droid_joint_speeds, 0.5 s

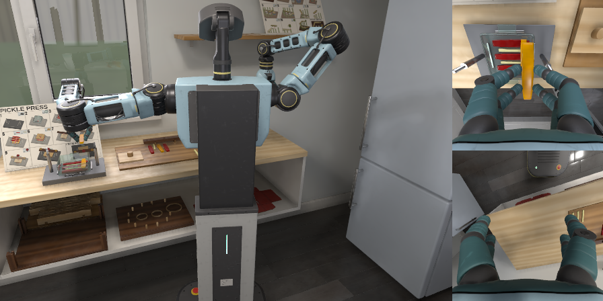R joints -6 136 28 126 -42 76 134, 348 -218 317, 0 0 -100, 0 100 0, 112, tips 19 -66 131, 19 66 131, -19 66 131, -19 -66 131. L joints 114 111 -105 96 -97 98 -87, 296 599 169, 0 -1 -100, 29 -96 1, 17, tips 19 16 131, 19 -16 131, -19 -16 131, -19 16 131. Torso joints 748. Base. Camera -1078 95 656, 92 -9 -38, -9 -100 1

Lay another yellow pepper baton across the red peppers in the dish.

[0.00, 0.00, 0.00, 0.00, 0.00, 0.00, 0.00, 0.00, 0.000, 0.000, 0.000, 0.000, 0.000, 0.000, 0.000, 0.000, 0.000, 0.000, 0.000, 0.000, -0.04, -0.02, 0.05, -0.19, 0.00, -0.02, -0.17, 0.98, 0.000, 0.000, 0.000, 0.000, 0.000, 0.000, 0.000, 0.000, 0.000, 0.000, 0.000, 0.000, 0.000, 0.000, 0.000, 0.000]
